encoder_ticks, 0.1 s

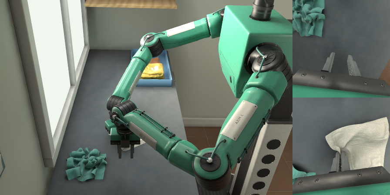R joints 70 7 -107 65 -100 65 -57, 608 1 794, -3 -1 -100, -87 -49 3, 3. L joints 54 46 -66 101 66 -92 -40, 565 257 939, -1 1 -100, -100 0 1, 35. Torso joints 756. Base. Camera 542 1113 1782, -5 -83 -55, -100 3 3
2840,2133,826,2784,907,2788,1399,3,2658,2570,1301,3199,2794,1001,1591,35,756,0,0,2048

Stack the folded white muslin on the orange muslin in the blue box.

2850,2143,826,2810,907,2796,1413,4,2658,2570,1301,3199,2794,1001,1591,35,755,0,0,2048
